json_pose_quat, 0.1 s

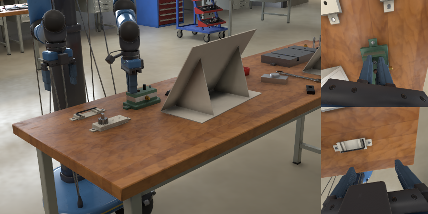R 400 -337 131, 0 0 -100, 0 -100 0, 94. L 495 -87 72, 0 0 -100, -94 33 0, 14. Base. Camera 1734 -1095 571, -69 64 -34, 69 73 -3
{"right": {"position": [0.400, -0.337, 0.131], "rotation": [0.000, 1.000, 0.001, 0.002], "gripper": 0.094}, "left": {"position": [0.495, -0.087, 0.072], "rotation": [0.001, -0.578, 0.816, 0.001], "gripper": 0.014}, "base": [0.000, 0.000, 0.000]}

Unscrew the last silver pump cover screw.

{"left": {"rotation": [-0.001, -0.367, 0.930, 0.001]}}
